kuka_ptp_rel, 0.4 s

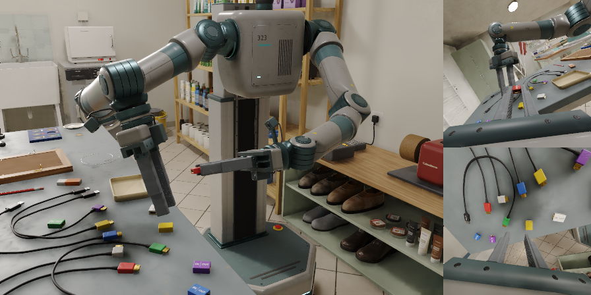R joints 32 65 -13 88 -104 92 -51, 599 -589 72, 29 18 -94, -82 56 -14, 40. L joints 58 -17 -80 53 -27 25 62, 547 -479 110, -5 -100 0, -95 5 -31, 21. Torso joints 648. Camera 1269 -809 418, -84 44 -31, 46 89 -1

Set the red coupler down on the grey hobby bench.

R: PTP_REL {A1 -5.29, A2 3.91, A3 3.90, A4 9.92, A5 3.45, A6 -0.76, A7 -7.71}
L: PTP_REL {A1 -0.03, A2 -0.02, A3 0.02, A4 -0.06, A5 -0.01, A6 0.04, A7 -0.04}
L: GRIP(0.5)
